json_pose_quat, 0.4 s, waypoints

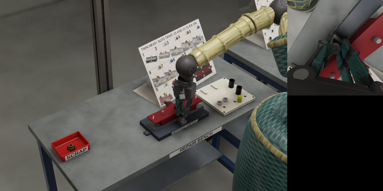R 572 -89 90, 0 -1 -100, 95 30 0, 20. Base. Camera -318 967 1211, 59 -54 -60, -68 -73 0
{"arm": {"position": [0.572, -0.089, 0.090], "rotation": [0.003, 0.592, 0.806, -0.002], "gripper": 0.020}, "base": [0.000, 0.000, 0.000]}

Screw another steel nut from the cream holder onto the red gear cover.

{"arm": {"position": [0.571, -0.088, 0.092], "gripper": 0.031}}
